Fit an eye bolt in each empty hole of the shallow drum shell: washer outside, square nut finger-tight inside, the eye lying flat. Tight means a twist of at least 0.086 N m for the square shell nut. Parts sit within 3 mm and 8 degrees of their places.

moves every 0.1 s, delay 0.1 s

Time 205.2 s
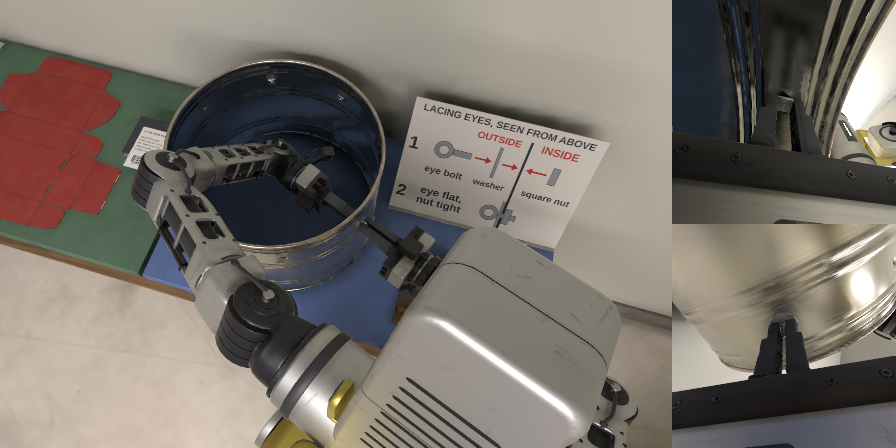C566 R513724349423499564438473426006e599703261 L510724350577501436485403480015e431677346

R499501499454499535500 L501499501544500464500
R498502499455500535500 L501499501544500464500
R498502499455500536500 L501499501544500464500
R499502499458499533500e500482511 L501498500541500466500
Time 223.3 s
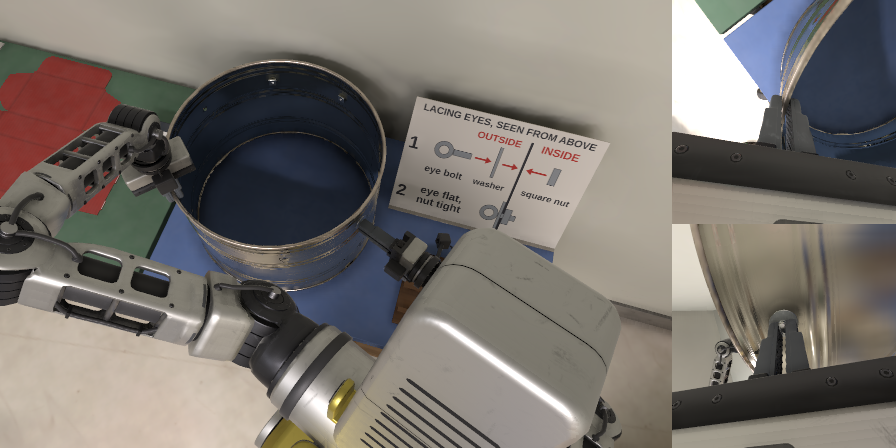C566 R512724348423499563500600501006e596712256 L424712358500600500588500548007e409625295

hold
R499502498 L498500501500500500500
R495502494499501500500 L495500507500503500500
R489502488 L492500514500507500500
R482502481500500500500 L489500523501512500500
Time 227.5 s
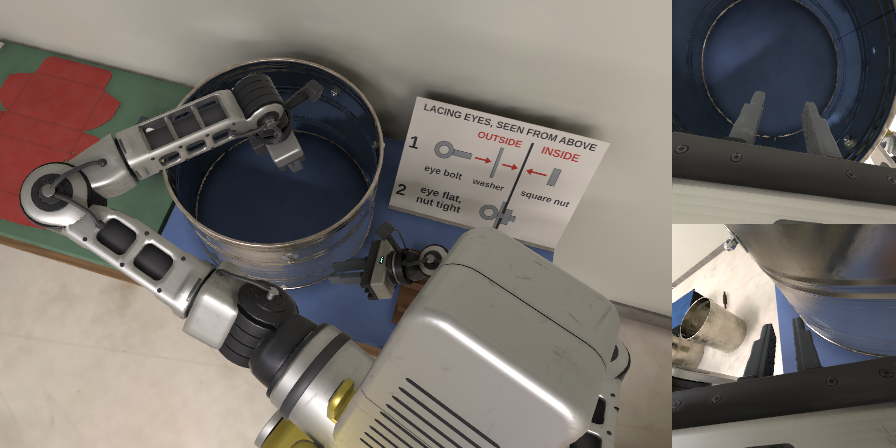C566 R500742329416554508526528593020e592685276 L482698370515597519538512408042e411649325

R555517515503493470500 L555500477508522501500
R558512515501495471500 L554500478509521502500e553561548
R559506514500497472500 L553499479509521502500e559547540
R560500513500499472500e495480503 L552498479509520502500e558524532
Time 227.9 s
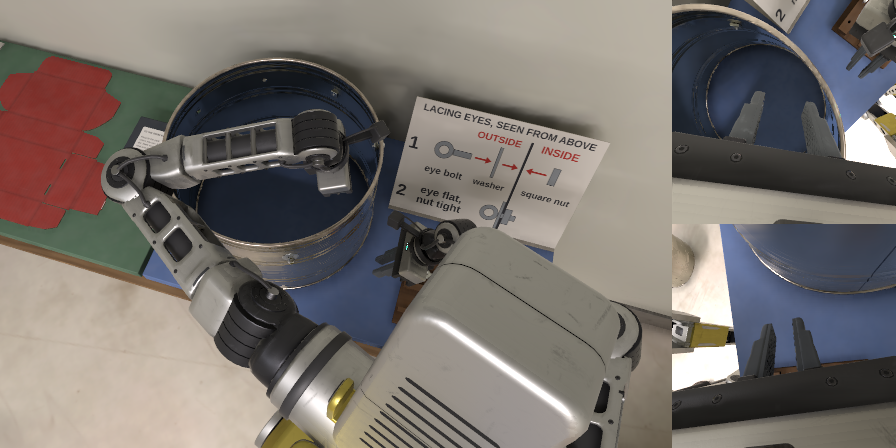C566 R525750335448585503525512596020e590669281 L506698360521594526506525403042e427672345

R560496512499500473500e499491500 L546499481508518502500e548506524
R556497511498501476500e500499500 L534500486506514502500e535496515
R546501509499502480500e497503501 L521500491503509501500e521494508
R531510505499501486500e496510501 L510500496501504500500e508496504
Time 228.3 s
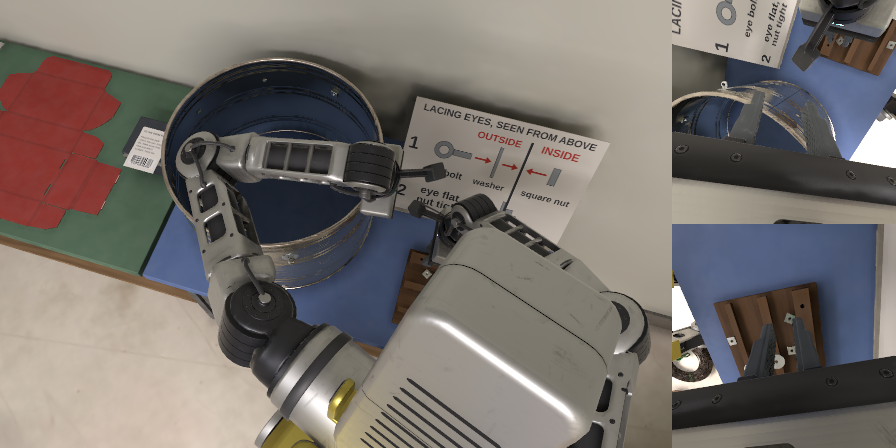C566 R554748341489599501528503596020e588663282 L526698351525592531478537410042e451676356

R517517502499500491500e496518501
R507517501e496515501 L500500500500500499500
R501514501
hold
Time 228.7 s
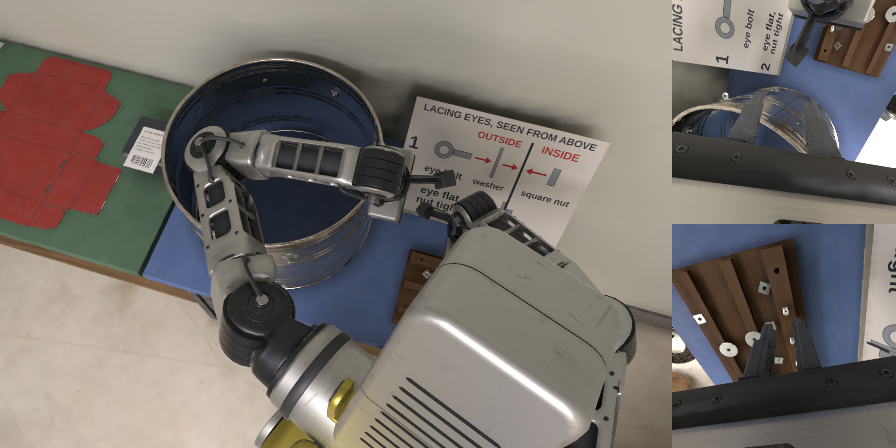C566 R561754342500600499529501596020e587668283 L528698350526591531476538411042e451676356

R500502500
hold
hold
hold
Le496489500
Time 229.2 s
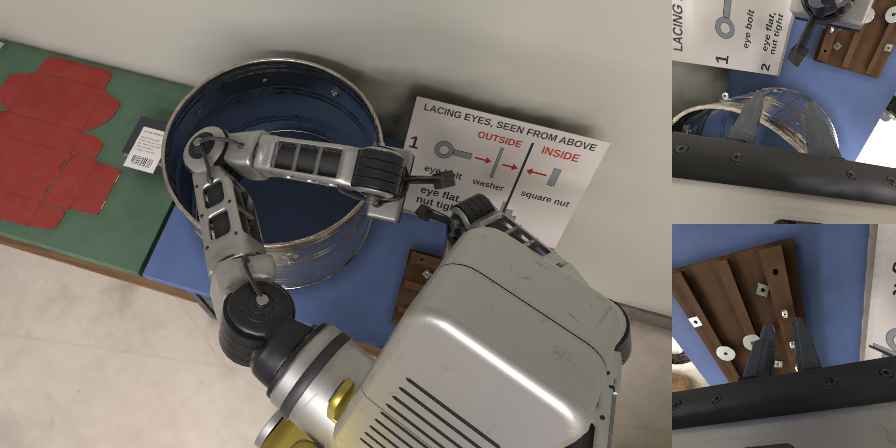C566 R560756342500600500528500596020e586670283 L528698350527591531476538410042e451676356

Le492478500
Le490477500
Le492479499
Le494479499
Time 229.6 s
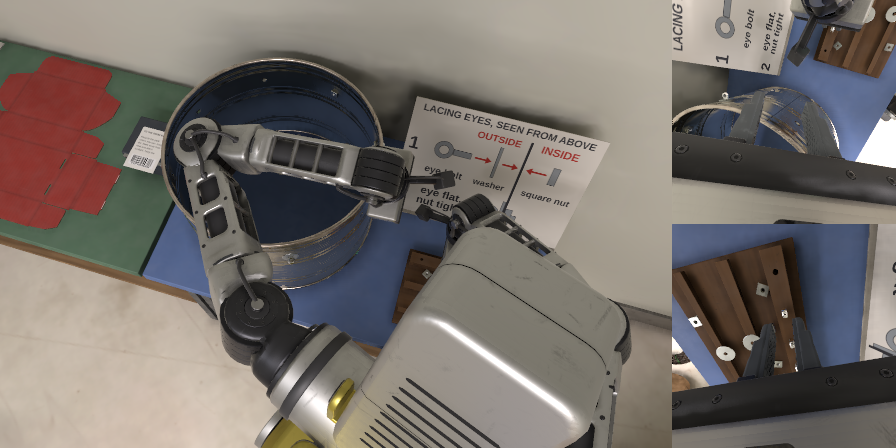C566 R560756342500600500528500596020e587670283 L528698350526591532476538411042e448669356

Re500500500 Le494478498
Le496479497
Le496481497
Le495482497
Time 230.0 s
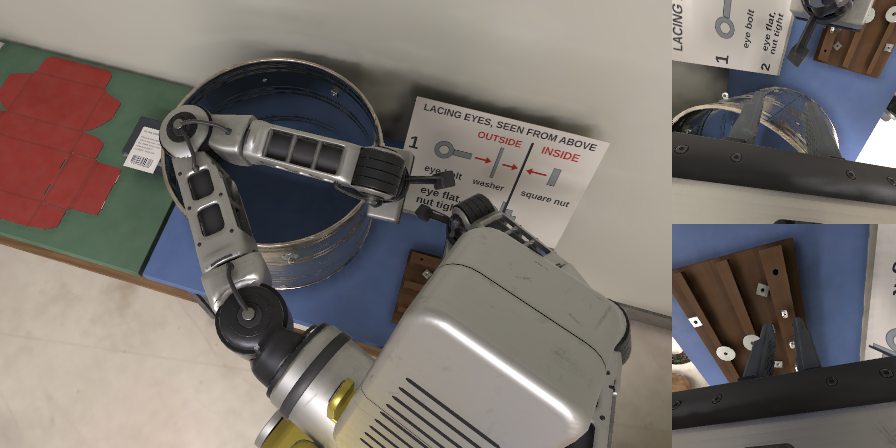C566 R560756342500600500529500596020e587670283 L528698350526591531476538410042e446659355

L500500500e497481496
Le497481496
Le498479495
R500500500 Le499480495
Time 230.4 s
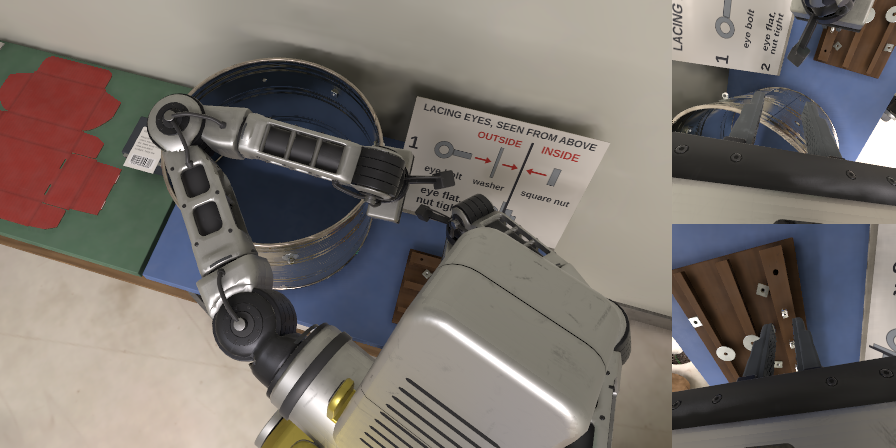C566 R560756342500600500528500596020e587670283 L528698350527591531476538410042e444651354

Le500480494
Le500478493
Le500478493
Le501478492
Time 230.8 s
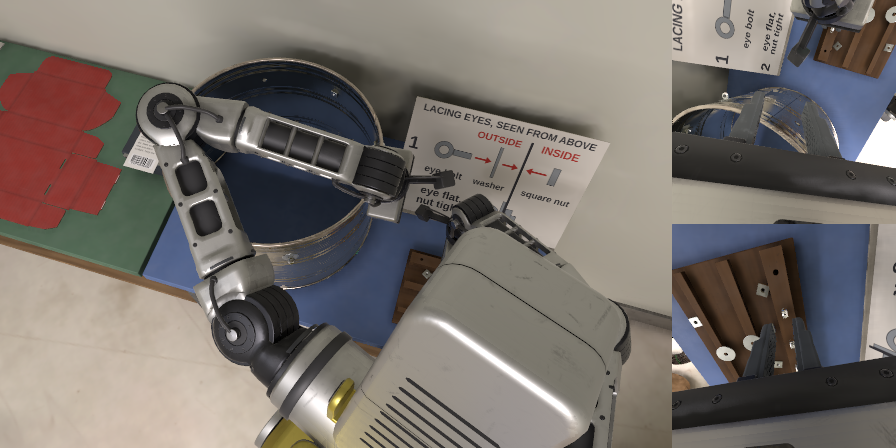C566 R560756342500600500529500596020e587670283 L528698350526591531476537410042e444642351

Le502477491
Le503475489
Le505474488
Le504482491
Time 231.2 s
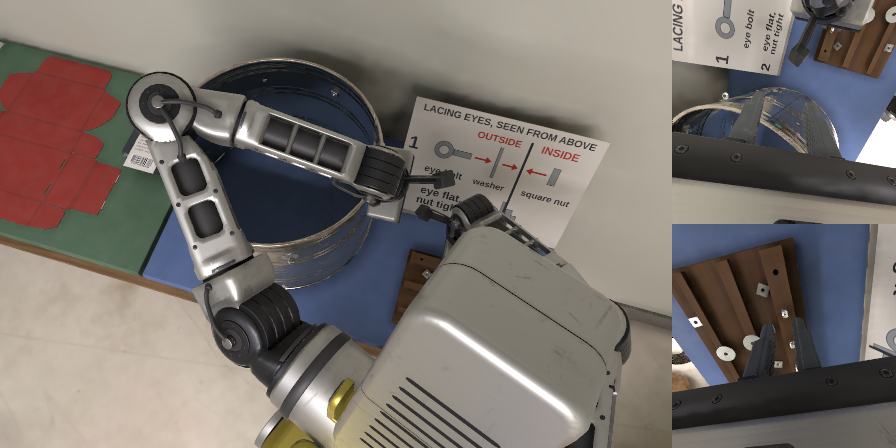C566 R560756342500600500529500596020e587670283 L528698350527591531476537410042e444632347

hold
hold
R500507500
R500516500e499516497
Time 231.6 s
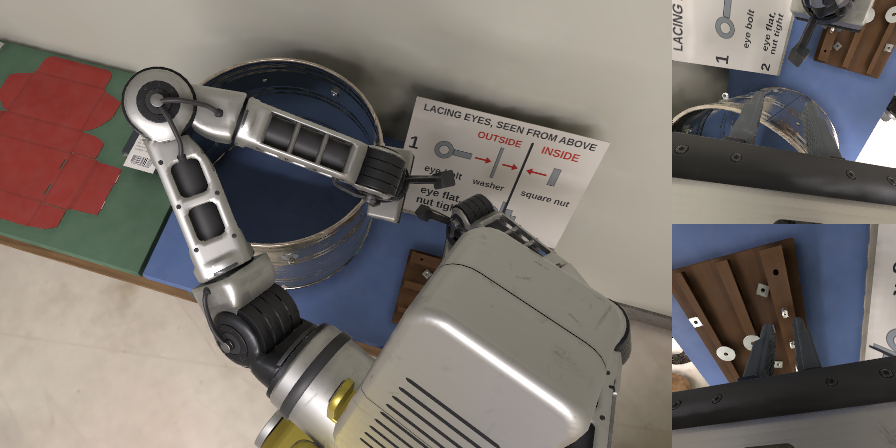C566 R560756342500600500529500596020e587670283 L528698350527591531477537410042e445627345

R500522500e497523497
R501523501e493520499
R500517501
R500510500
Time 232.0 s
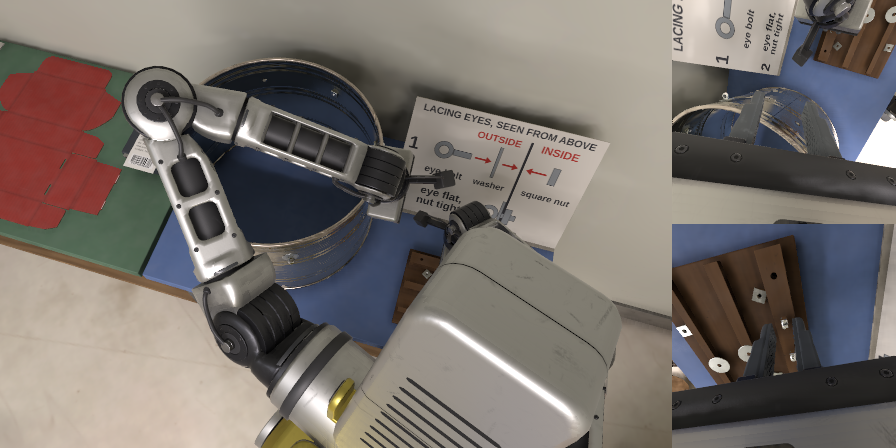C566 R561765342500600499529501596020e585678282 L528698350527591531476537410042e445627345

R500504500
hold
hold
R500500500
R500500500500501500480
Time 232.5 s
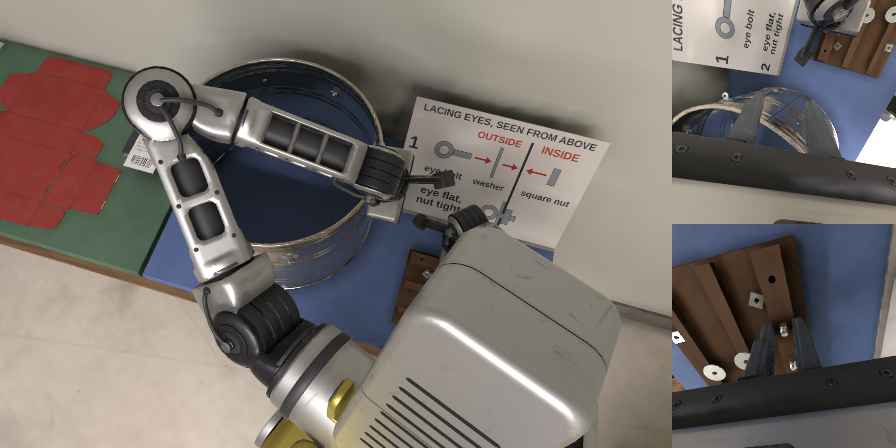C566 R561767342500600500529500596020e583680282 L528698350527591531476537410042e445627345

hold
R500500500500500500500
hold
hold
R500497500
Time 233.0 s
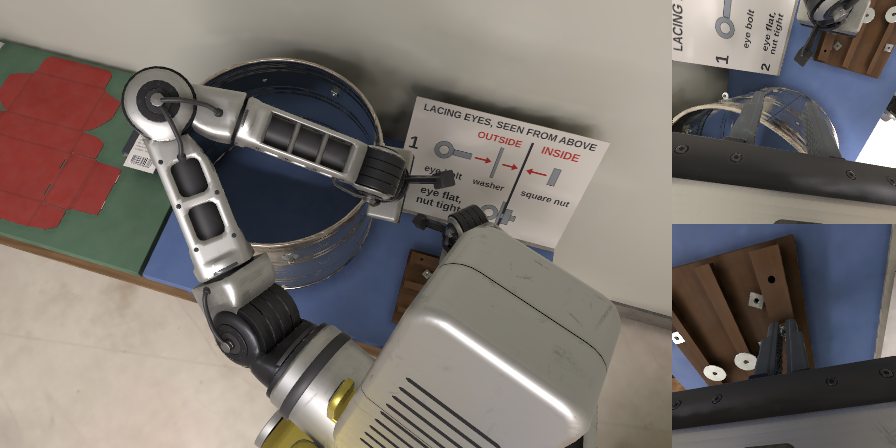C566 R561767342500600500529500596006e583680282 L528698350527591531476537410042e445627345

R500493500
R500486501503501503500
R498480501506502507500
R497472503511504512500
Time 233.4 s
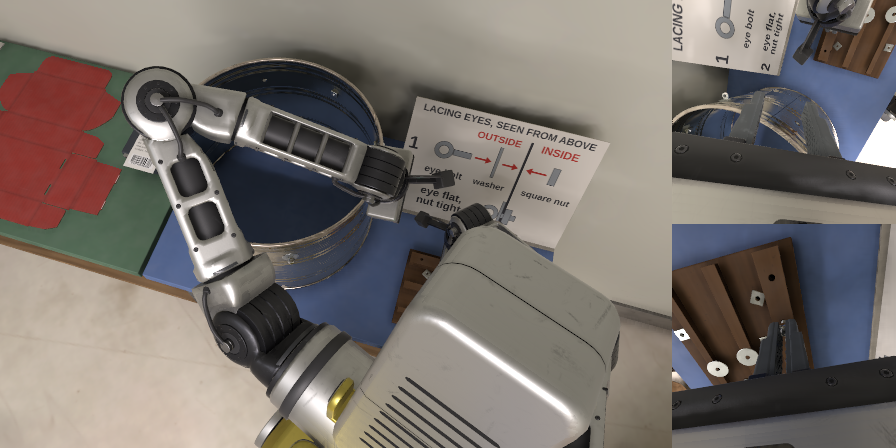C566 R560761343495600505530497595006e589675281 L528698350527591531476537410042e445627345

R497467503515506516500
R500467499518506520500
R504471494519506522500
R510476488518506524500
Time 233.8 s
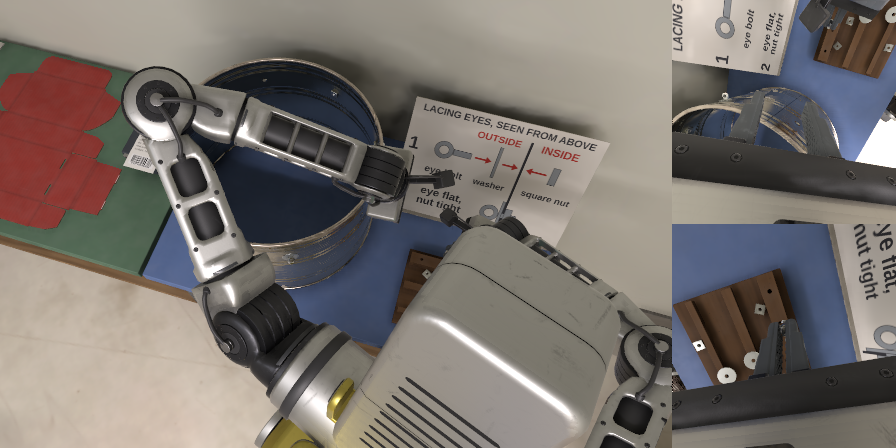C566 R560749343474592528540484590006e604670272 L528698350527591531476537410042e445627345

R515481482518506524500 L501501500
R518484478518506524500 L504505497500501501500e508502504
R519486476517505525500 L509511494499501502500e516506510
R520487476516504525500 L517520490498502503500e528510516
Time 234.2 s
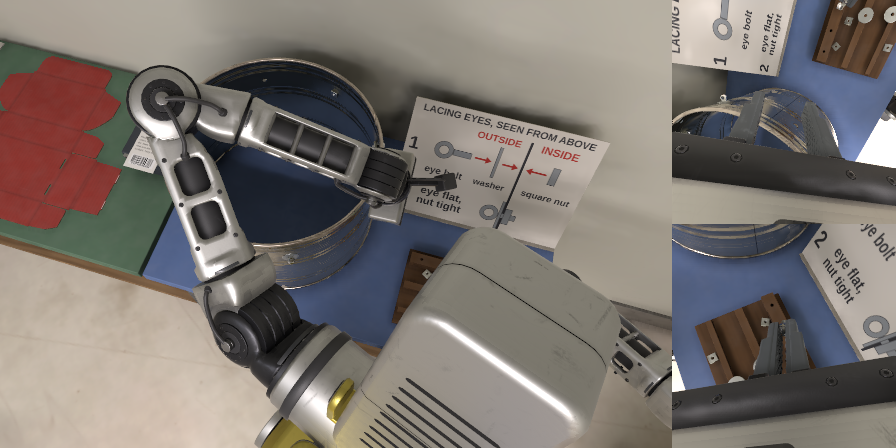C566 R566740334449567554555477580006e623677247 L529700349526592530475537410042e446627346

R521487476516503524500 L524528486497503504500e539515520
R522486475516503524500 L529534482496504505500e550513518
R523485474517502525500 L531538480495505506500e557509512
R523484473517501526500 L533539479495505506500e559510507
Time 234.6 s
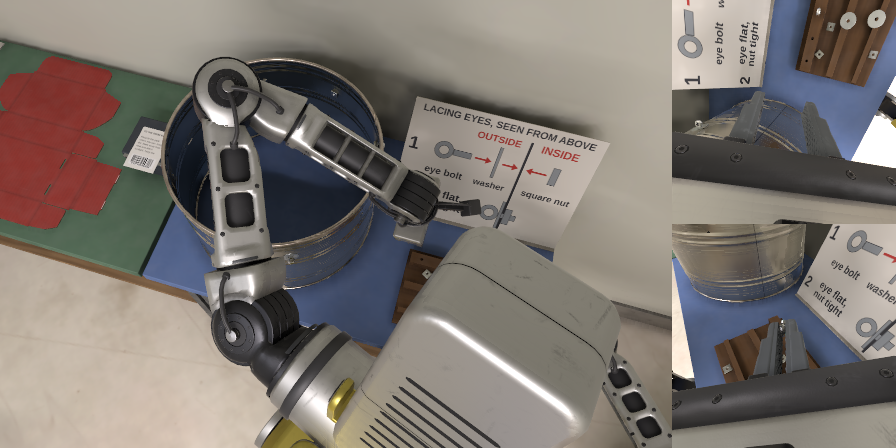C566 R576733324434530569567481572006e623698219 L540713343520595525468530410042e463632353

R524484472517501527500 L533539479495504505500e557515503
R524484472517500527500 L533539479495505505500e553520500
R524484472517499526500 L533539479495505505500e551524496
R524484473516499525500 L532539479494505505500e547527493
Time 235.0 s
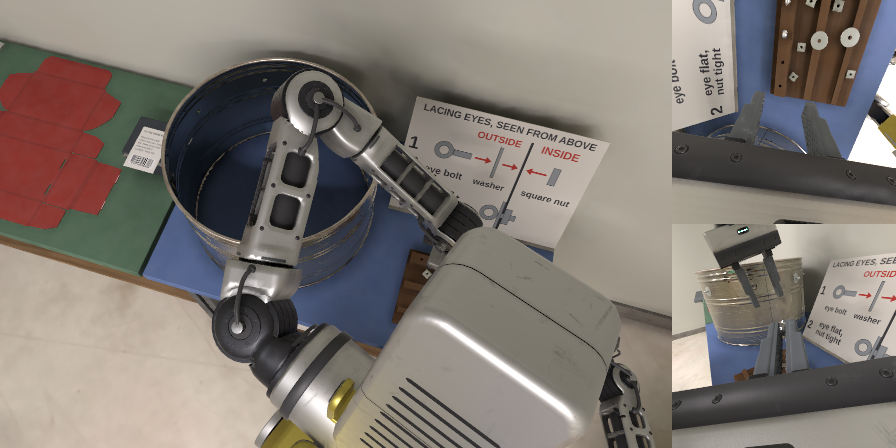C566 R586726311432486572573491568006e613712204 L554730333513598516460520411042e489639354

R522486475515498523500 L530539481494505505500
R516490481512498518500 L524539484495504504500
R510494487508499512500 L517538488495504504500
R505497493504500506500 L509534494495505504500
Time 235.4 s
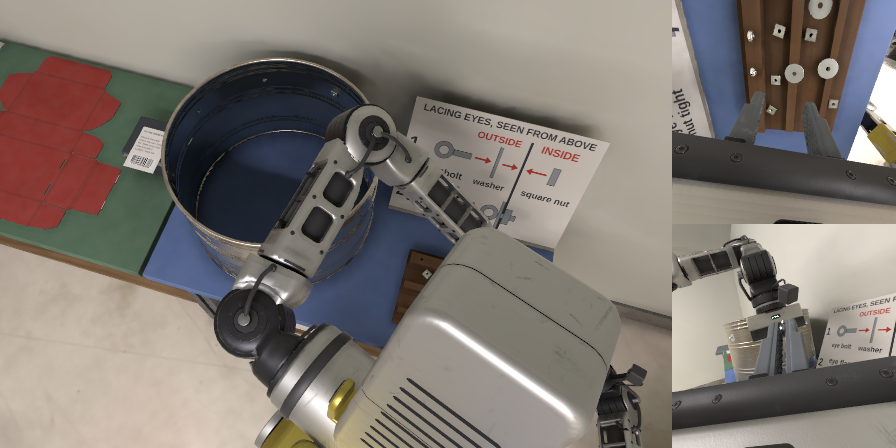C566 R595721302439454565573499568006e607718203 L566748325506600507453509412042e508652350

R501499498502500502500 L503530497495504504500
L500522499497503503500
L499514500498502502500
L499507501
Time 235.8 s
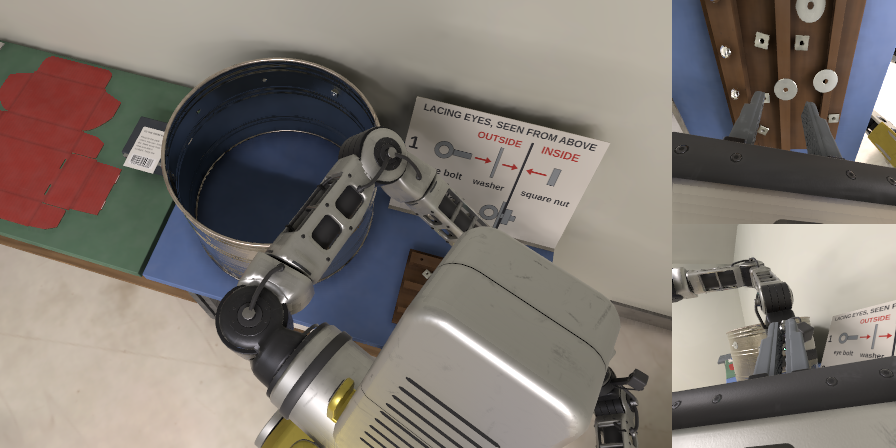C566 R595720300441450563573499568006e606719203 L568759324500600501448501415042e513663348

hold
hold
L500500500
hold
L500507500
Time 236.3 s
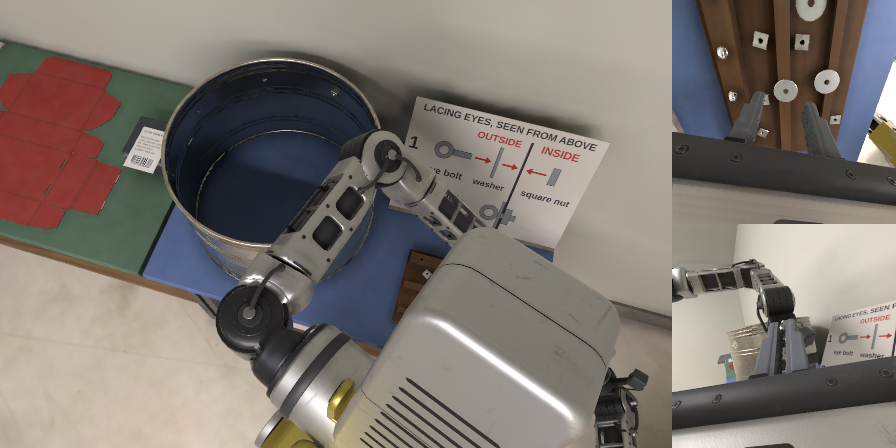C566 R595720300441450563573499568006e606719203 L567760324500600500447500415042e513665348

L499515500
L499521499
L499522499
L499518500
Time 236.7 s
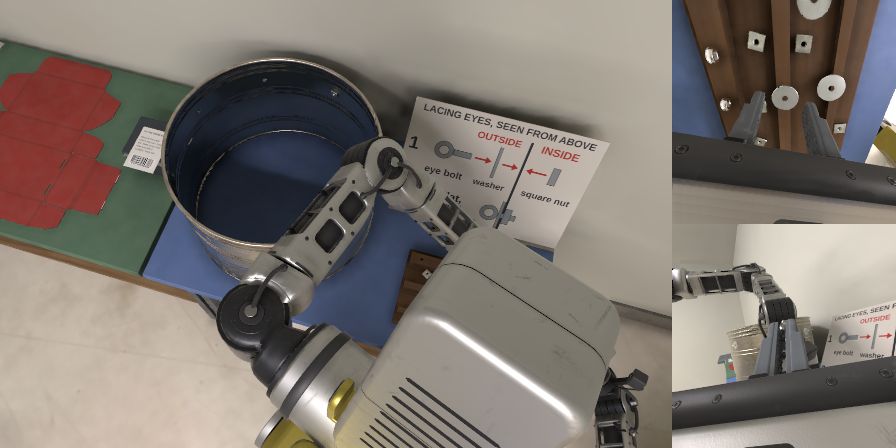C566 R595720300441450563573499568006e606719203 L567767323500600500447500415042e514669347

L499511500
hold
L500501500
hold
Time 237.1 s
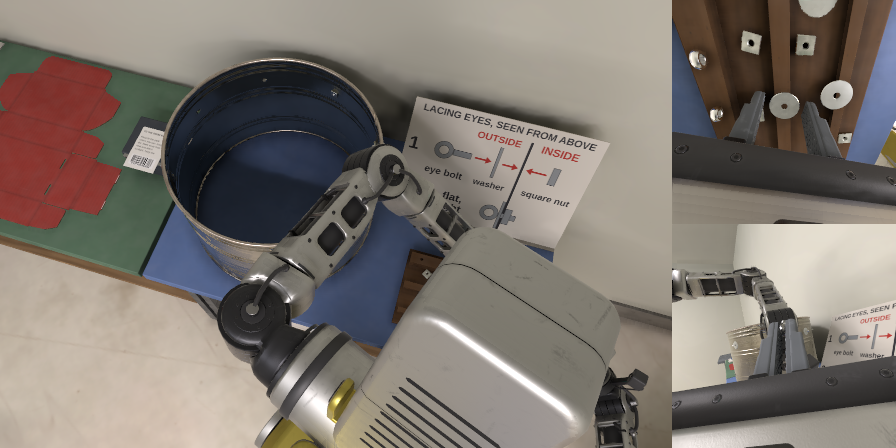C566 R595720300441450563573499568006e606719203 L567772324500600500447500415042e515672347

hold
L500500500500501500460
L500500500500501500460
L500500500500500500490
L500500500500500500490
L500499500500500500490
L500496500
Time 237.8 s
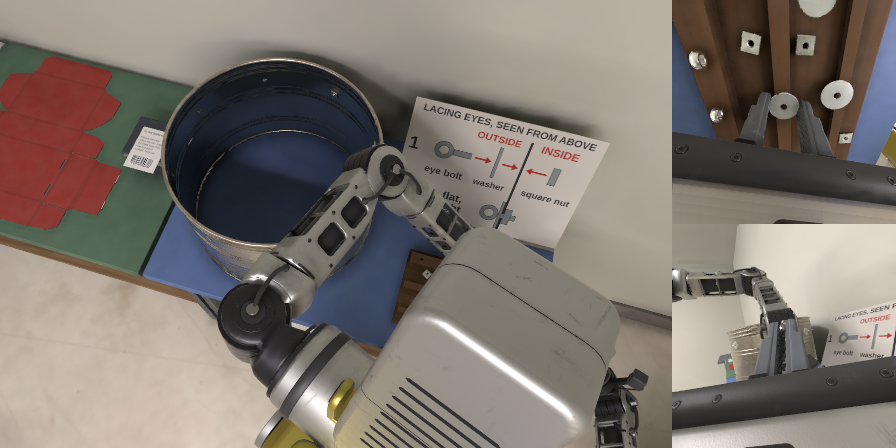C566 R595720300441450563573499568006e606719203 L567772324500600500447500415030e515672346

R500500501 L500492499499500499500
R494500506 L501482499495501495500
R487500513 L503471498491503491500e477482515
R484500516 L505460497487505486500
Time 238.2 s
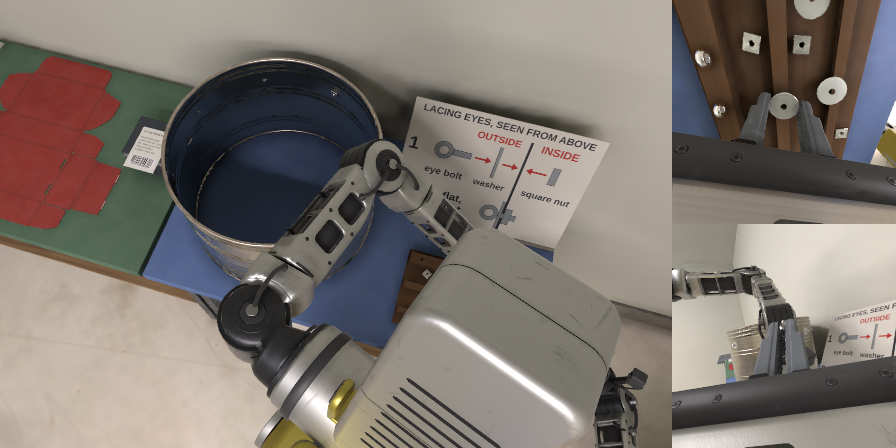C566 R595720301441450563573499568006e605720204 L567767323503600497446500416030e512670349

R485500515 L508453495483506482500
R490500510 L511449494481507480500
L513447494480507478500
L515446494480507477500
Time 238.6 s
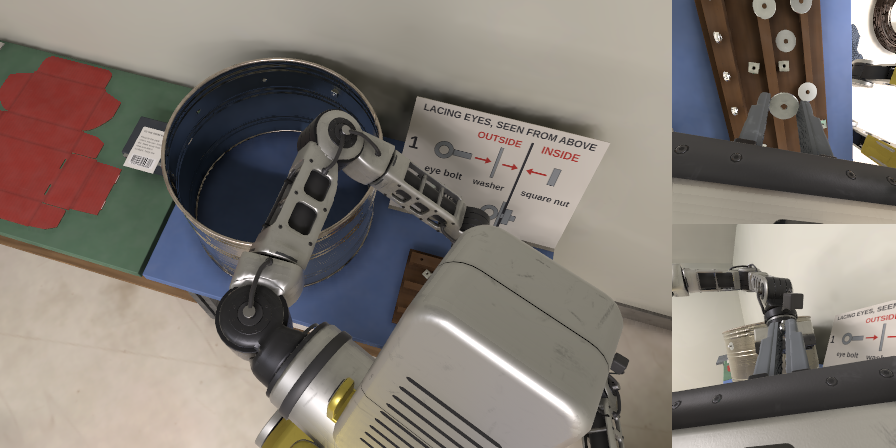C566 R589720308441450563573499568006e603721208 L570747321526593473438495421030e495665357

L515445495481506476500
L514447495483505477500
L512452496485504479500
L509464497488504484500
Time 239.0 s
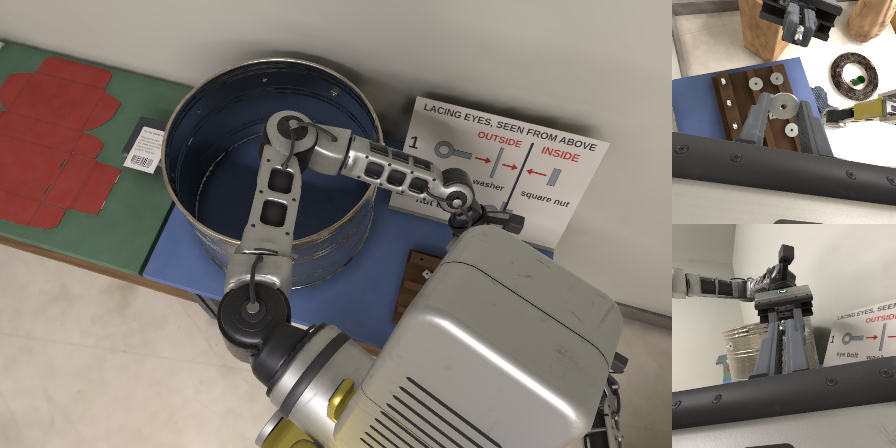C566 R589720308441450563573499568006e603721208 L576723319551568447430497429030e479671360

L506477498492502490500
L504489499495501495500
hold
hold
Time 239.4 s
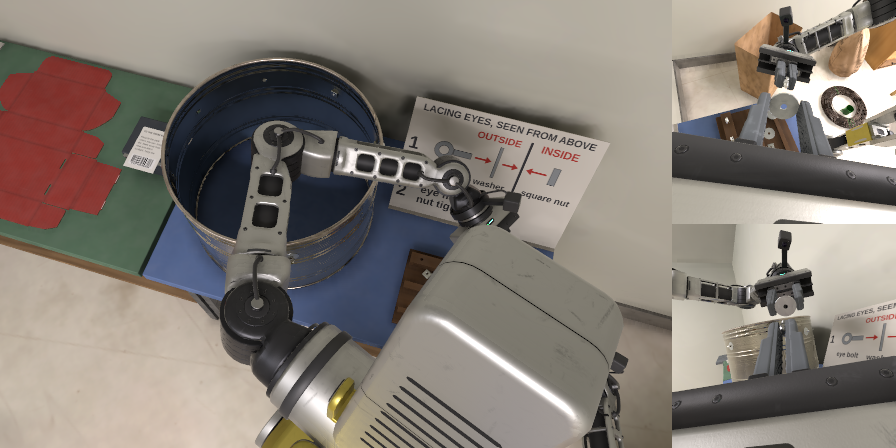C566 R589720308441450563573499568006e603721208 L579712318559551437427500431030e476677359

hold
hold
L502502497
L504504494
L507506491
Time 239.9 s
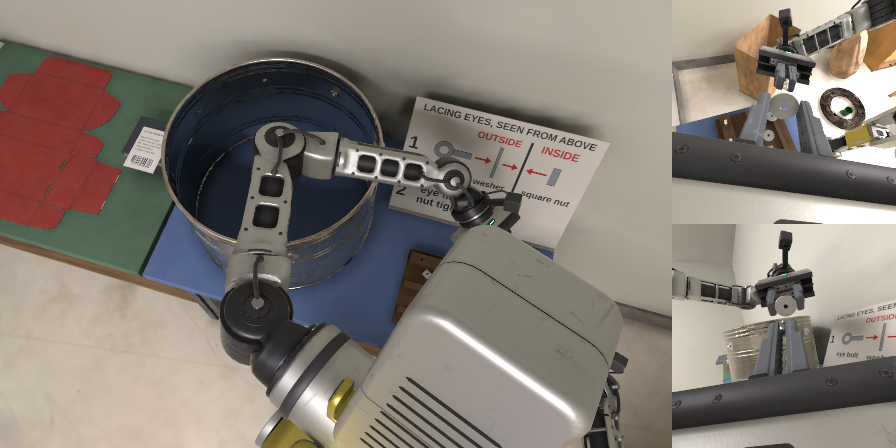C566 R589720308441450563573499568006e603721208 L580713317559550437427500432030e476677359

L510508489
L511510488
L510509488
L508507490
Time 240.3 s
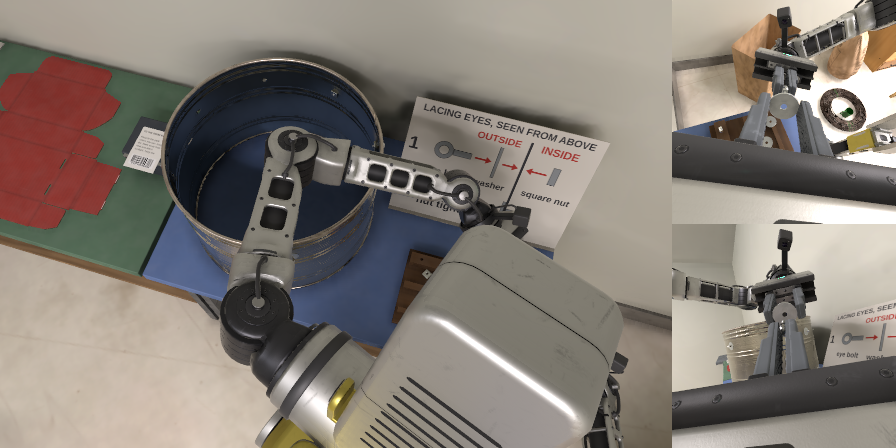C566 R589720308441450563573499568006e603721208 L584716312559550437427500432030e481679358

L505505493
hold
hold
L500500500
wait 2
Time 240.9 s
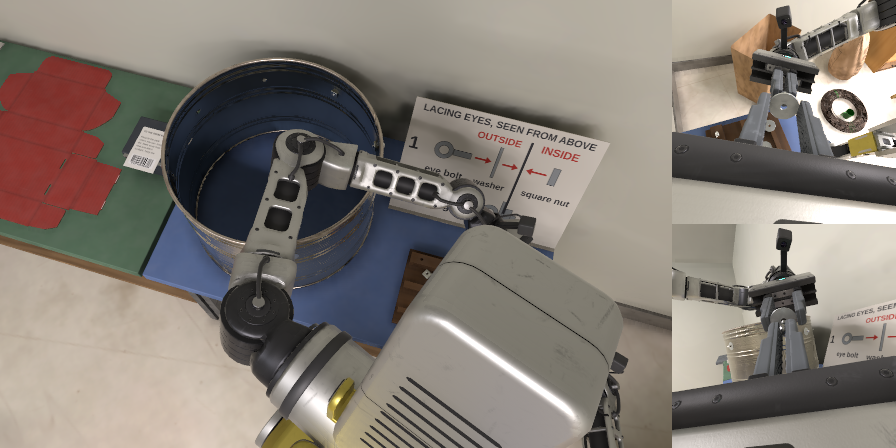C566 R589720308441450563573499568006e603721208 L586718310559550437427500432030e483680357

L501500499
L502501499e502497501
L502502498
L502501498
L502502497
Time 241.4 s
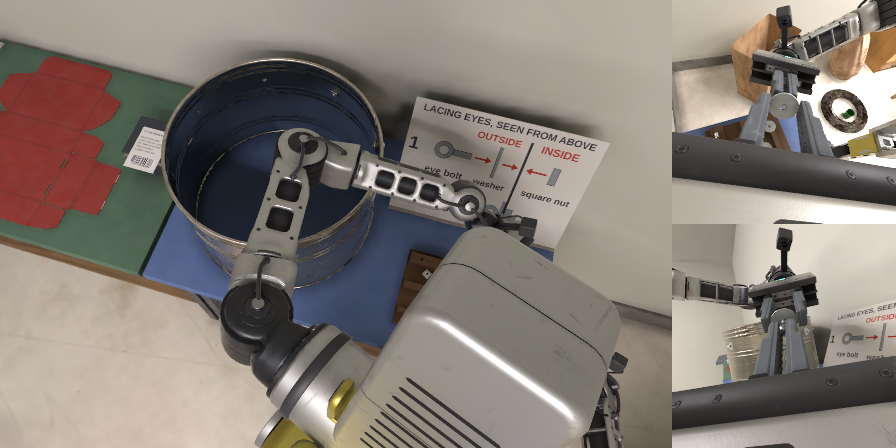C566 R589720308441450563573500568006e603722208 L587718309559550437427500432030e484679358

L503502497
L503503497
L503502498
hold
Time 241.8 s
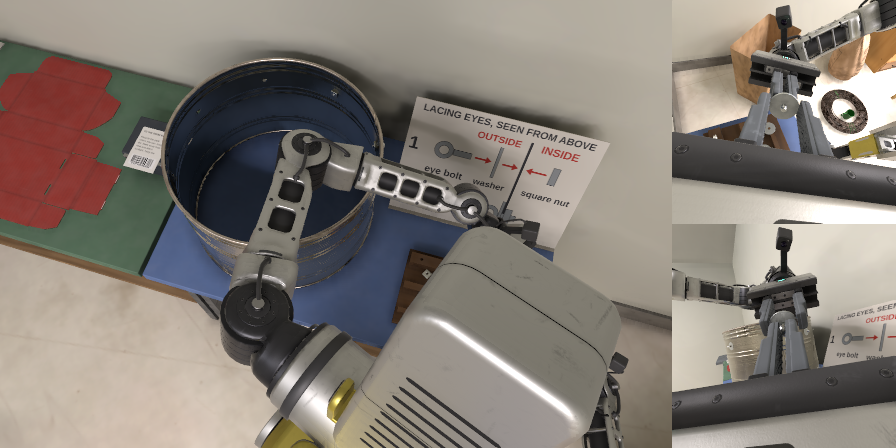C566 R589720308441450563573499568006e603722208 L588719308559550437427500432030e486680357

hold
L500500500
hold
L500500500500500500514
L500500500500500500512
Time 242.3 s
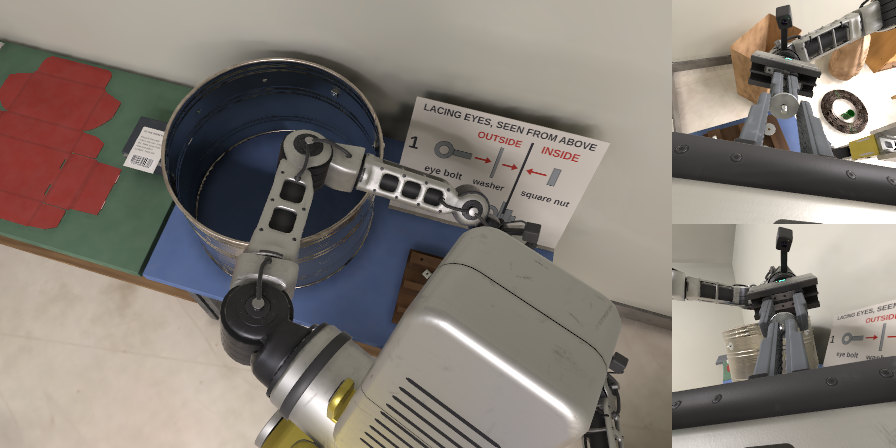C566 R589720308441450563573499568006e603722208 L588720308559550437427500432033e486680357

hold
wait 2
L498498502
L495496505
L491495509502501500500
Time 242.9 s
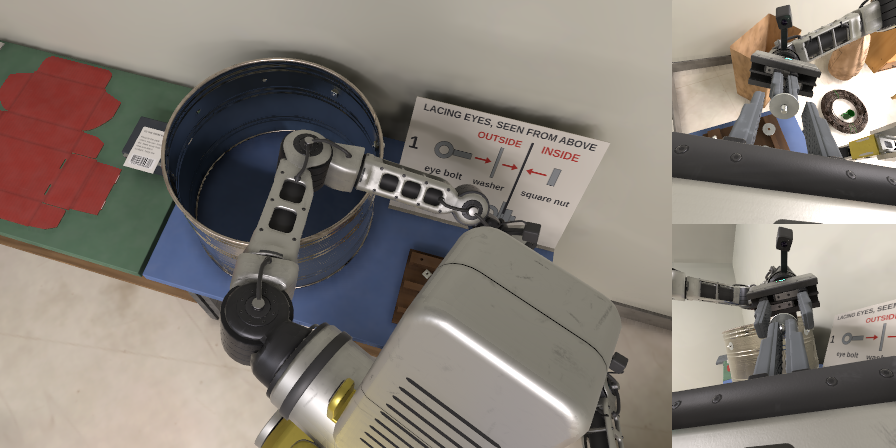C566 R589720308441450563573499568006e603722208 L588719308559550437427500432042e486680357

L487497513504502500500
L483507517510505501500
L481519520518509502500
L479533522526514503500
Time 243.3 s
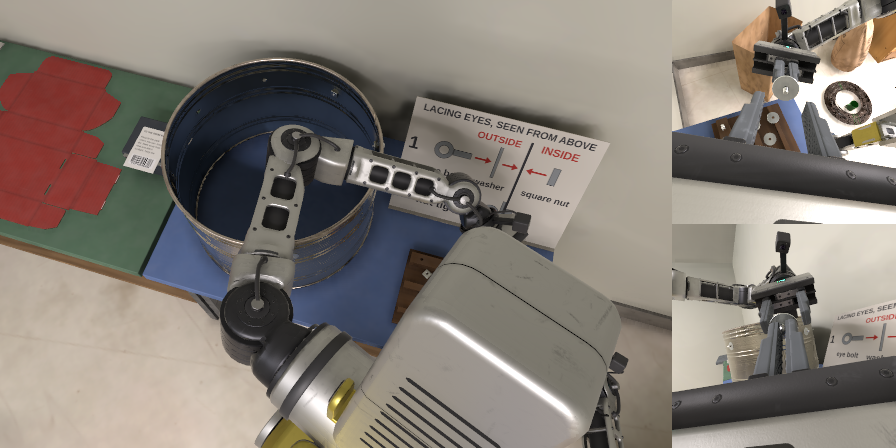C566 R589720308441450563573499568006e603722208 L582719314556555439424505435042e481677358

L478543523531518504500
L478547523532522506500
L479548523531524508500e519488499
L482546520530525510500
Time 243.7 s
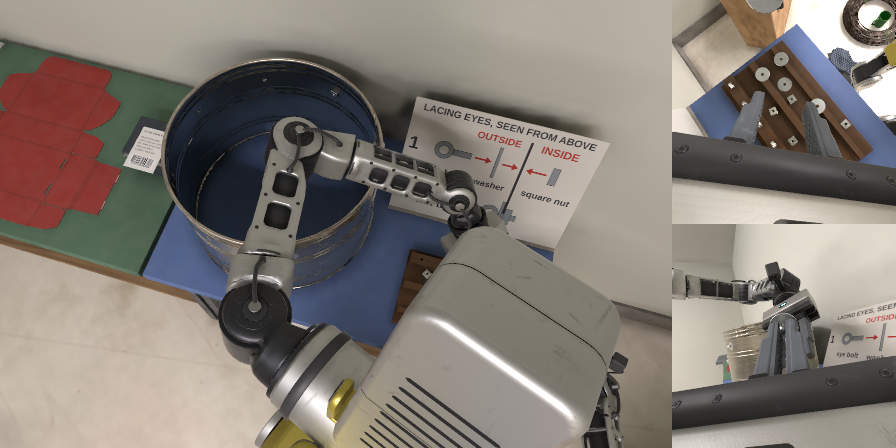C566 R589720308441450563573499568006e603722208 L573737324538581456410523464042e483673359

L486541516528526512500
L491535510525525513500
L494530506521522512500
L497521504515516509500
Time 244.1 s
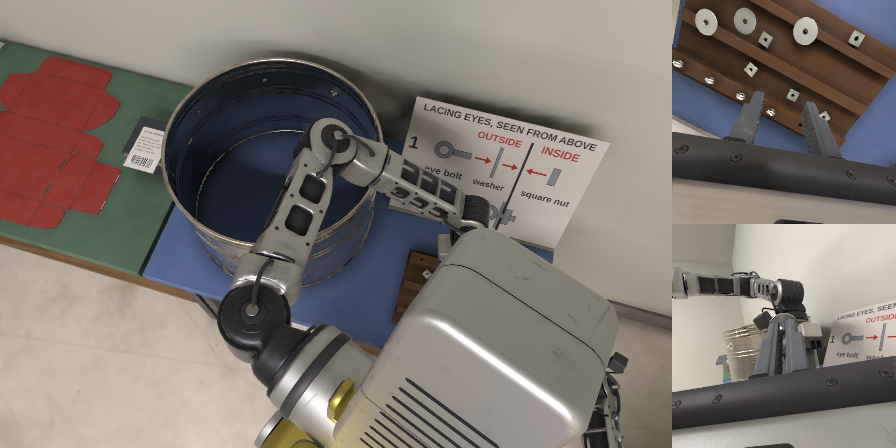C566 R589720308441450563573499568006e603722208 L567755331512598485401513510042e497671356

L498513502509511507500
L499507501
L500502500502501501500
hold
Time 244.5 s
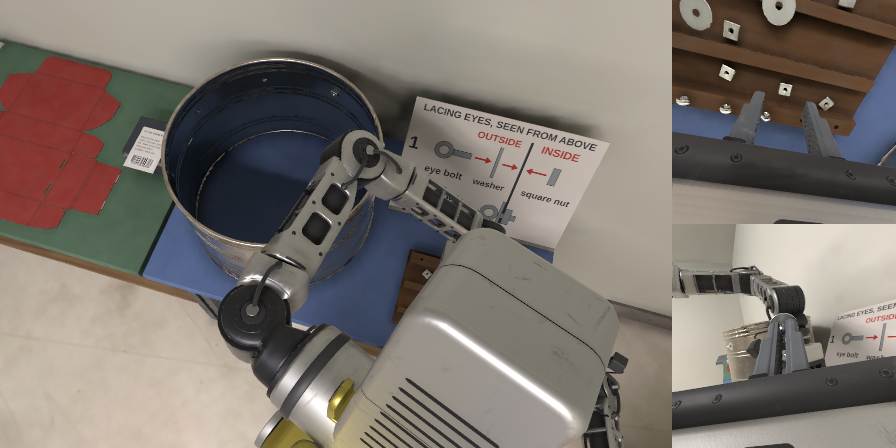C566 R589720308441450563573499568006e603722208 L566762332500600499404500529042e506672352

hold
L500508500499500500482
L500516500
L499522499
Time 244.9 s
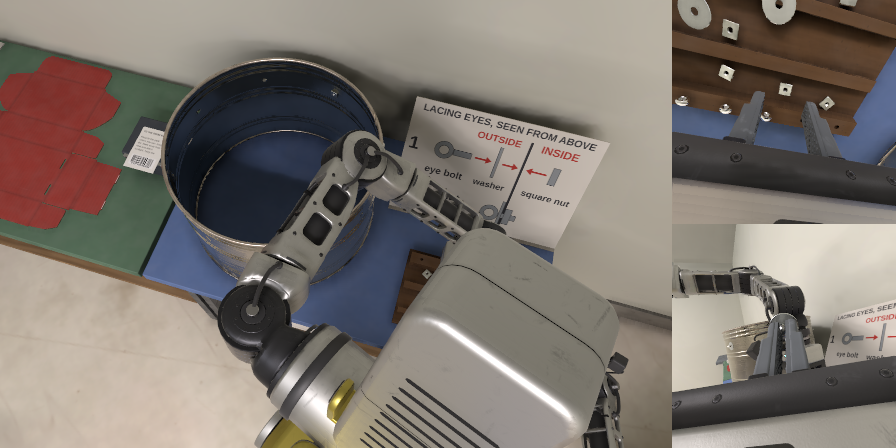C566 R589720308441450563573499568006e603722208 L566763332500600500404500529041e506672352

L499523500
L499517500
L500510500
hold
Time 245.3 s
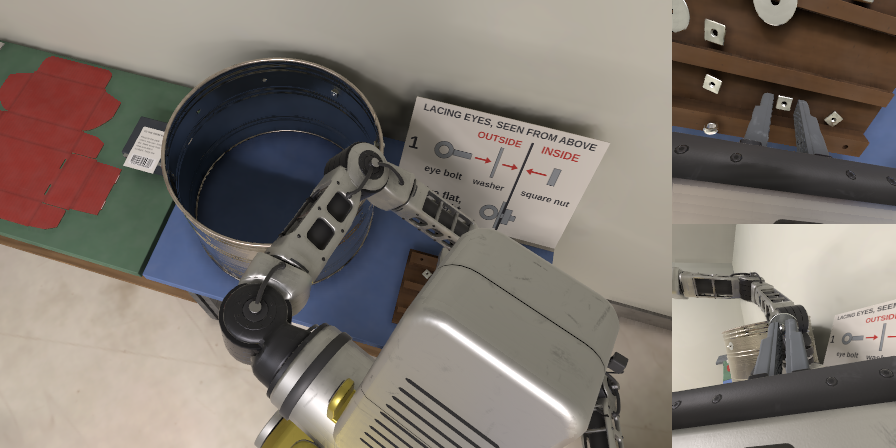C566 R589720308441450563573499568006e603722208 L565772332500600500404500529024e508678350

hold
hold
L500500500500500500475
hold
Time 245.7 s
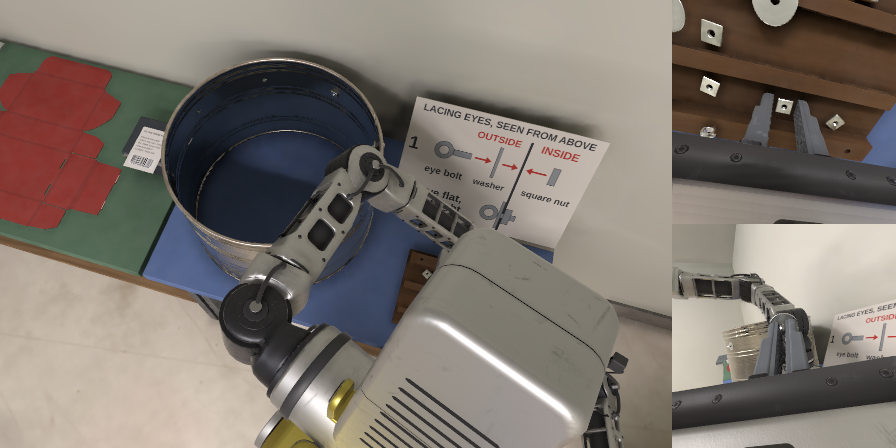C566 R589720308441450563573499568006e603722208 L565773332500600500404500529024e508679350

hold
hold
L500498500
L500495500500498499500
L500488500499493498500
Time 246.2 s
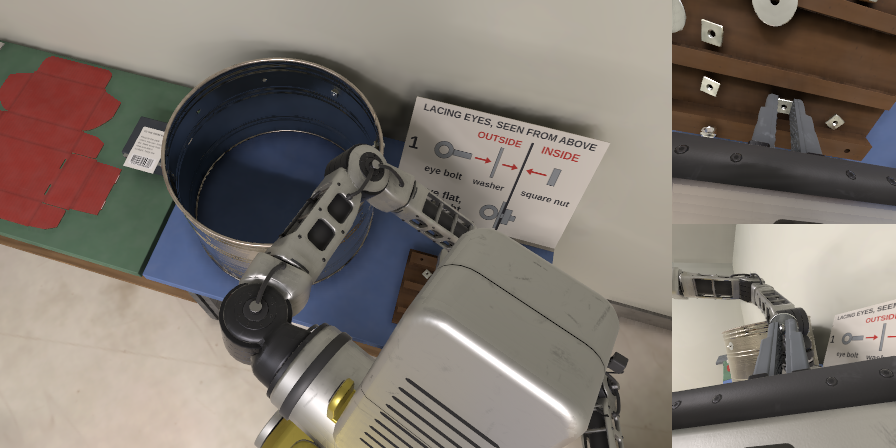C566 R589720308441450563573499568006e603722208 L565773332500600500404500529015e508678350

L501480499497487497500
L500472499494478496500
L499466500492468494500
L496462502489461494500e468481514
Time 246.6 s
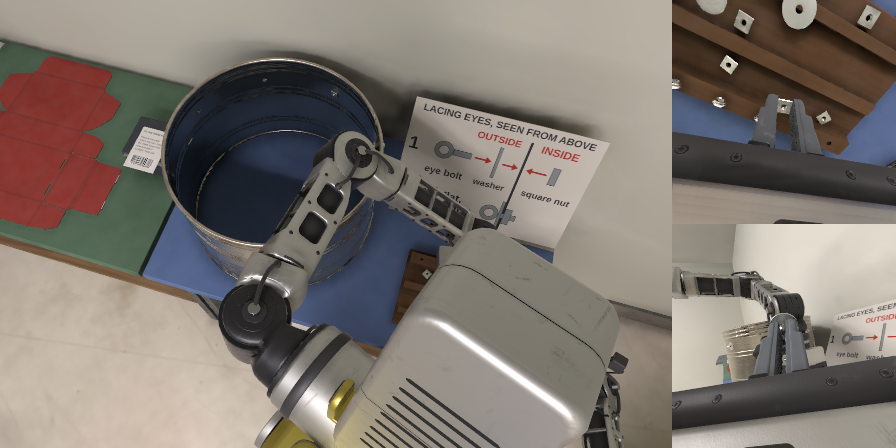C566 R589720308441450563573499568006e603722208 L565762332506600494400507502015e503674353

L493461504486458494500e463482513
R495500502499499500500 L489461505484457495500
R487502507498499498500 L485462507483457497500
R476503514497498496500 L484462508481457498500
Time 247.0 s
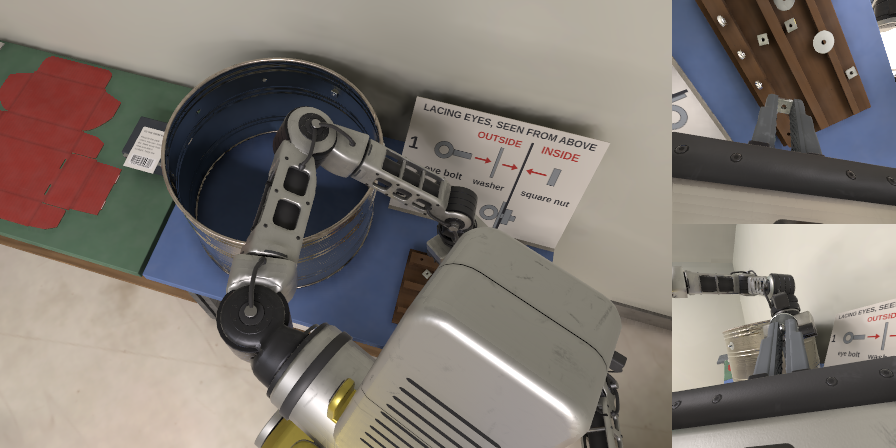C566 R587720308440451563573500569006e603722208 L562745334522596483420507440015e487667359

R462505521495496494500 L484462508479458499500
R452507526494495493500e498502519 L483463508477459500500
R447508528493494492500 L483463509476460501500
R445508529492494491500e499499514 L483462509474462503500e460491493
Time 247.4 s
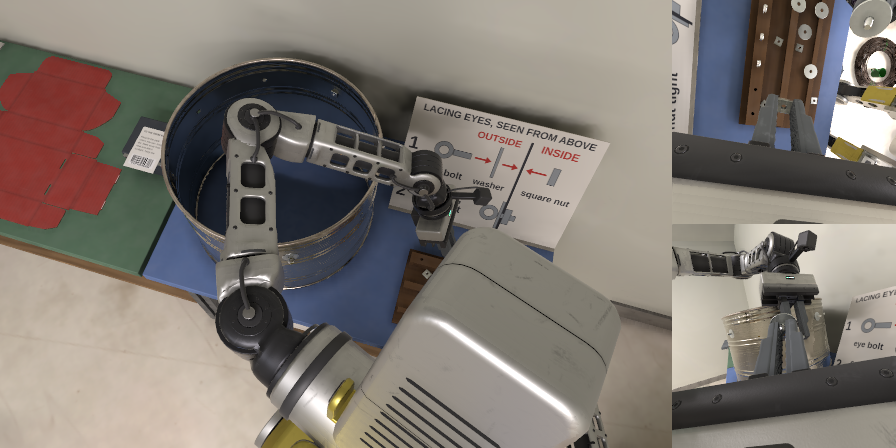C566 R570723318432461562568499573006e602723214 L554728337538588471472481406015e466663360

R445508530492495491500e495501530 L483462508472463504500e463492491
R446508530493495491500e492499535 L483462508471464505500e465495490
R447507529493495492500e491496537 L483461509470466506500e467496489
R452506527493496493500 L482463509468467507500e468498487
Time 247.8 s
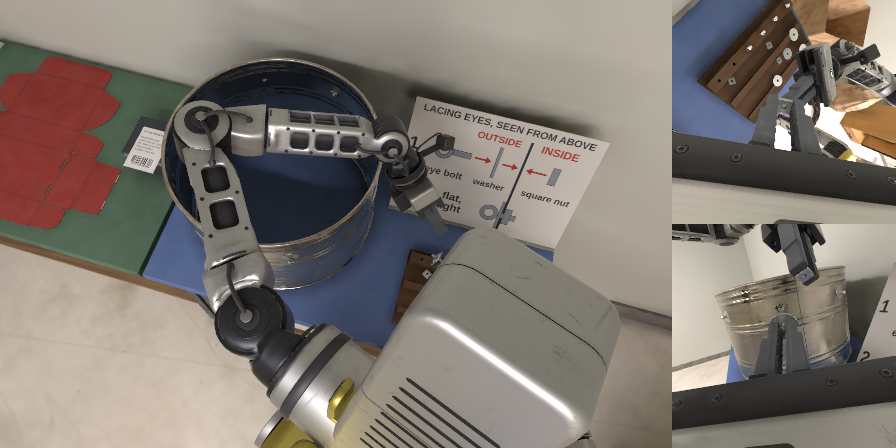C566 R545726332423477560562499579006e600724227 L547711341551577461526443422015e449660357

R460503523495497495500 L480466509466468508500e470499486
R471501518497499497500 L477472510465470508500
R483500512 L473479512464473509500
R492499506 L468486513463475510500
